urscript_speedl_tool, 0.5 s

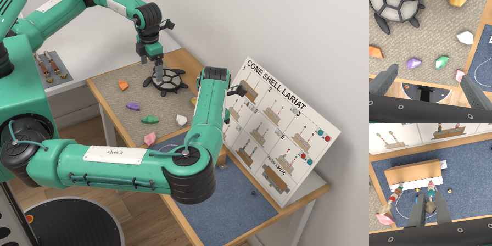R 91 880 860, 0 100 0, 51 0 -86, 17. L -111 828 1120, 1 100 0, 51 0 -86, 110. Base. Camera 1025, 1 70 72, 100 -1 0

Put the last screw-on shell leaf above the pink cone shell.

speedl(in_tool([-0.001, 0.001, 0.004, 0.00, 0.00, 0.00]), a=5) # right
rq_move(255) # right
speedl(in_tool([0.000, 0.000, 0.000, 0.00, 0.00, 0.00]), a=5) # left
rq_move(0) # left
set_base([0.000, 0.000, 0.000])
